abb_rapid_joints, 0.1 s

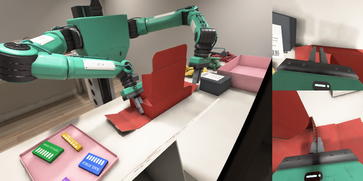R joints 89 35 -112 124 41 -77 103, 541 -121 805, 56 -2 -83, -4 -100 0, 2. L joints 100 36 -109 90 105 -70 47, 638 166 875, -1 -17 -99, -4 -98 17, 13. Torso joints 551. Base. Camera 940 -463 1184, -69 55 -46, 66 75 -9
T_ROB_R: MoveAbsJ [89.1,35.4,-112.2,123.6,40.9,-76.6,103.1], vmax, fine, tool0;
T_ROB_R: g_MoveTo 2.5;
T_ROB_L: MoveAbsJ [100.2,36.3,-109.4,90.4,105.2,-69.6,47.5], vmax, fine, tool0;
T_ROB_L: g_MoveTo 12.5;
Set_torso [550.9];
Set_base [0.0,0.0,0.0];

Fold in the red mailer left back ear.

T_ROB_R: MoveAbsJ [87.7,35.1,-113.4,123.4,37.7,-77.0,104.5], vmax, fine, tool0;
T_ROB_R: g_MoveTo 0.0;
T_ROB_L: MoveAbsJ [98.0,37.1,-110.9,93.1,102.6,-64.3,49.1], vmax, fine, tool0;
